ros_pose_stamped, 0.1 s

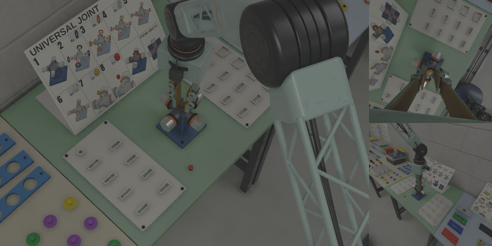R 810 -360 141, 0 0 -100, -96 -29 0, 25. Base. Camera 293 255 1359, 33 -40 -86, -74 -68 3
pose: {position: {x: 0.8099, y: -0.3603, z: 0.1411}, orientation: {x: -0.802, y: 0.597, z: 0.000, w: 0.000}}
gripper: {position: 0.0245}
base: {forward: 0.0000, left: 0.0000, turn_left: 0.000}

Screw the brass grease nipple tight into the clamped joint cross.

pose: {position: {x: 0.8098, y: -0.3603, z: 0.1409}, orientation: {x: -0.809, y: 0.588, z: 0.000, w: 0.000}}
gripper: {position: 0.0125}
base: {forward: 0.0000, left: -0.0001, turn_left: 0.000}
